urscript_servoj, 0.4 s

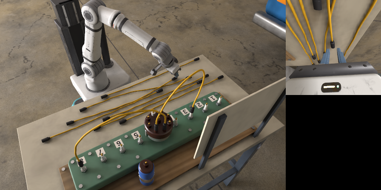R joints -26 10 103 29 59 99, 474 301 46, -2 45 -89, -100 -6 -1, 24. Torso joints 196. Base. Camera 1095 -310 867, -55 36 -76, 57 82 -3
servoj([-0.4454, 0.1769, 1.7918, 0.5087, 1.0371, 1.7219])
rq_move(200)
set_torso([0.196])
set_base([0.000, 0.000, 0.0000])

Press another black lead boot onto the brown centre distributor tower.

servoj([-0.4444, 0.1823, 1.7995, 0.5149, 1.0309, 1.7152])
